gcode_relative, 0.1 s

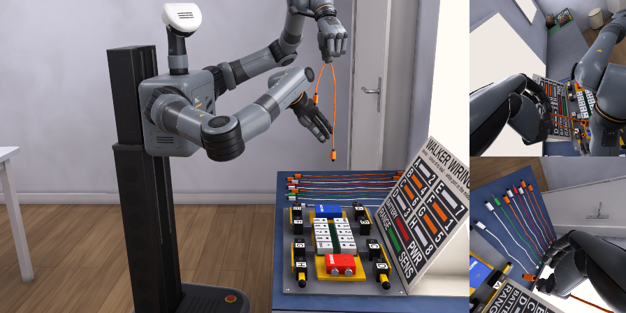R 515 -12 256, 63 -16 -76, 1 98 -20, 30, tips 17 23 124, 26 70 125, 6 70 125, -15 70 121. L 531 -19 484, 0 -1 -100, -51 86 0, 0, tips 17 -40 108, 24 -50 109, 6 -45 64, -14 -42 56. Base. Camera 609 -1358 623, -26 92 -30, 97 26 -5

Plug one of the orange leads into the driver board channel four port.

T1 G91 G1 X7.9 Y-3.2 Z-10.9 A-1.2 B0.6 C2.0 S30.4
T2 G91 G1 X0.0 Y0.7 Z0.2 A0.2 B0.0 C-2.6 S0.0
